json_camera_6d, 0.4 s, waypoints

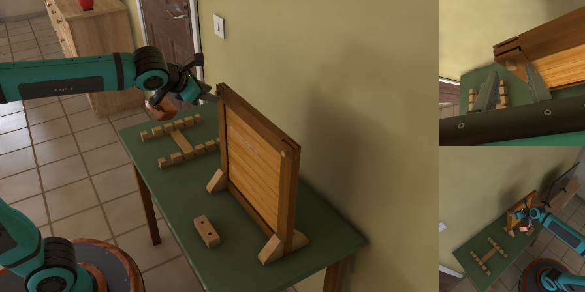R -24 -147 1081, 64 16 75, 47 70 -54, 38. Base. Camera 1585, -5 -80 -60
{"arm": {"position": [-0.024, -0.147, 1.081], "rotation": [0.615, -0.697, -0.369, 0.466, 0.699, -0.543], "gripper": 0.038}, "base": [0.000, 0.000, 0.000]}

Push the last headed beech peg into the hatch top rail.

{"arm": {"position": [-0.089, -0.166, 1.026], "rotation": [0.615, -0.697, -0.368, 0.464, 0.698, -0.546], "gripper": 0.080}, "base": [0.000, 0.000, 0.000]}
